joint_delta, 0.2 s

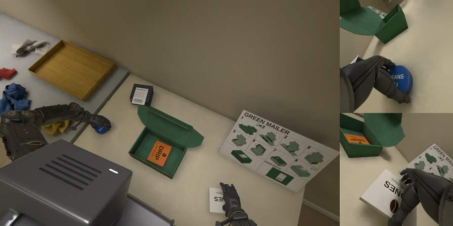R joints -56 64 12 130 42 -28 14, 291 -296 129, -1 9 -100, 91 40 3, 81, tips -3 -16 97, 18 106 93, 3 91 101, -12 91 100, -25 102 74. L joints 21 71 -70 69 147 -42 -117, 336 435 11, 1 -2 -100, -41 91 -2, 72, tips 12 5 104, 18 -79 106, 3 -81 105, -10 -78 102, -24 -79 90. Torso joints 848. Base. Camera 141 -112 1036, 41 22 -89, 48 -88 1

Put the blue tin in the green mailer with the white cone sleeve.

R691552317532515454476499t499514504i500500500m500493501r501490502l500500500 L502520500529495507514485t501483503i500515500m500510499r500508500l500506502 B500500500
